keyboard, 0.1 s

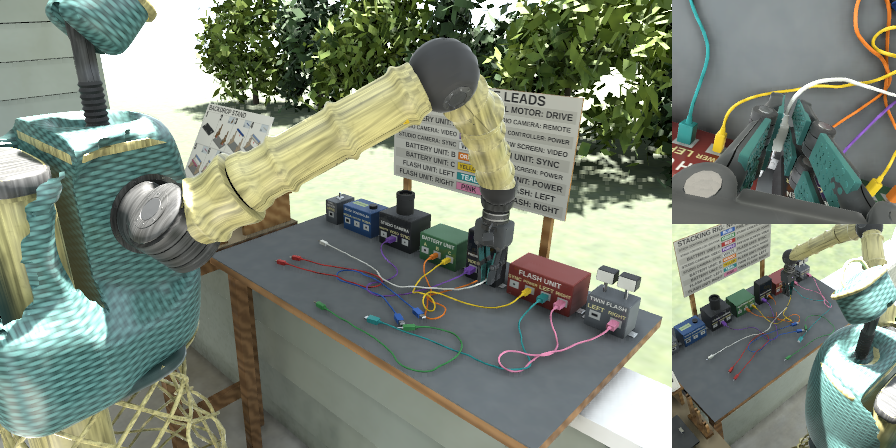R 372 644 1207, -1 100 0, -73 -1 69, 12. Base. Camera 739, -1 38 92, 100 2 0

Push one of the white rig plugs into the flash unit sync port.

> d10 f14 s1 e1 x12
